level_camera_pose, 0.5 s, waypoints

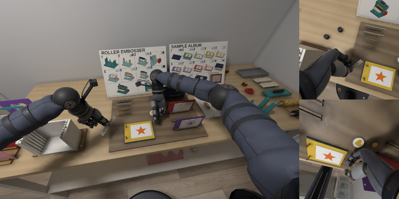R 30 510 351, -5 30 -95, 16 94 29, 14, tips 15 32 124, 24 61 125, 5 62 126, -10 41 62, -22 40 56. L -201 478 308, 62 77 -14, 61 -59 -52, 0, tips 15 -42 124, 24 -54 125, 6 -53 125, -10 -42 56, -22 -42 51. Base. Head -10 46. Camera 574, 0 72 70, 100 0 0
R507627338495530405516594529014t500500500i500500500m500500500r500500500l500500500 L450620327562577486561441448000t500500500i500500500m500500500r500500500l500500500 B500500500 E500500

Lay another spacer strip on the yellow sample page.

R509611344481565426509576564018t500499500i500502500m501502499r500500504l500500503 L459624326581558497557420479001t501485495i498508497m500508496l501501500
